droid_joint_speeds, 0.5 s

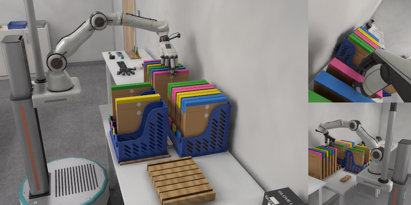R joints 1 44 61 -66 93 72, 764 -140 326, 2 0 -100, -2 -100 -1, 25, tips 22 42 176, 34 88 178, 10 88 178, -14 58 83, -30 58 75. Torso joints 593. Base. Camera 111 -1868 958, 27 87 -42, 96 -30 0

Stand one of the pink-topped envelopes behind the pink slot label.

[0.00, -0.06, -0.12, -0.06, 0.18, -0.18, 0.93, 0.000, 0.000, 0.000, 0.000, 0.000, 0.000, 0.000, 0.000, 0.000, -0.002, 0.003, -0.005, -0.001, 0.002, -0.005, 0.000, 0.000, 0.000, 0.000]
